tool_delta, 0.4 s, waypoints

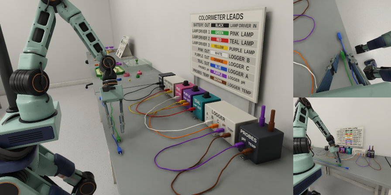R -158 435 859, 9 91 -41, -97 0 -22, 30. Base. Camera 1266, -2 33 94, 100 7 0

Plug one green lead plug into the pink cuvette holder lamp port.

R491500520499500502500 B500500500
